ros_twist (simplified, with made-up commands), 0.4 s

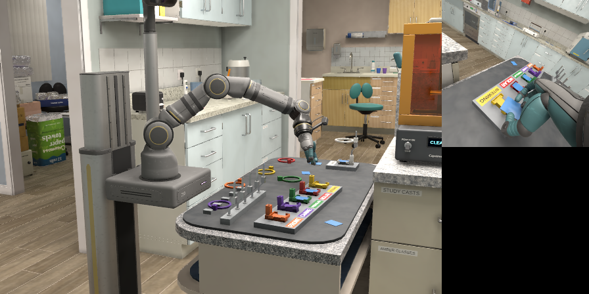R 585 159 93, 35 3 -94, 9 -100 0, 15, tips 14 19 91, 14 57 91, 5 37 60. Base. Camera 973 -1457 481, -41 89 -19, 91 42 -1

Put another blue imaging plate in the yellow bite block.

twist: {linear: {x: 0.054, y: -0.060, z: -0.084}, angular: {x: -0.01, y: 0.03, z: -0.30}}
gripper: {position: 0.013}
thumb: {thumb_x: 0.000, thumb_y: 0.000, thumb_z: 0.000}
index: {index_x: 0.000, index_y: 0.002, index_z: 0.002}
middle: {middle_x: 0.000, middle_y: 0.000, middle_z: 0.000}
cmd_vel: {linear: {x: 0.000, y: 0.000}, angular: {z: 0.000}}
